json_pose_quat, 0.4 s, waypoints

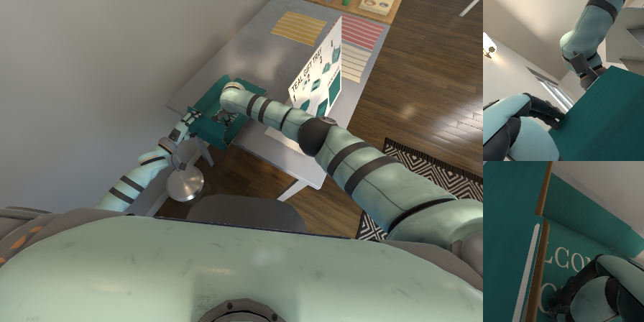R 508 113 813, -20 -12 -97, 83 50 -23, 0, tips 10 32 104, 18 38 104, 3 40 104. L 433 217 889, 73 -37 -58, -52 27 -81, 68, tips 12 -1 105, 17 -84 105, 3 -78 106. Base. Head 6 63. Camera 89 8 1400, 39 4 -92, 10 -100 -1
{"right": {"position": [0.508, 0.113, 0.813], "rotation": [0.057, -0.487, -0.865, 0.101], "gripper": 0.000, "thumb": [0.010, 0.032, 0.104], "index": [0.018, 0.038, 0.104], "middle": [0.003, 0.040, 0.104]}, "left": {"position": [0.433, 0.217, 0.889], "rotation": [0.240, -0.464, 0.758, -0.390], "gripper": 0.068, "thumb": [0.012, -0.001, 0.105], "index": [0.017, -0.084, 0.105], "middle": [0.003, -0.078, 0.106]}, "base": [0.000, 0.000, 0.000], "head": [0.099, 1.100]}

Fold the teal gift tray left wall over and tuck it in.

{"right": {"position": [0.506, 0.112, 0.806], "rotation": [0.059, -0.487, -0.865, 0.103], "thumb": [0.011, 0.036, 0.102], "index": [0.019, 0.043, 0.105]}, "left": {"position": [0.444, 0.212, 0.883], "rotation": [0.206, -0.480, 0.784, -0.334], "gripper": 0.070, "thumb": [0.013, 0.001, 0.105], "index": [0.017, -0.080, 0.105], "middle": [0.003, -0.083, 0.105]}}
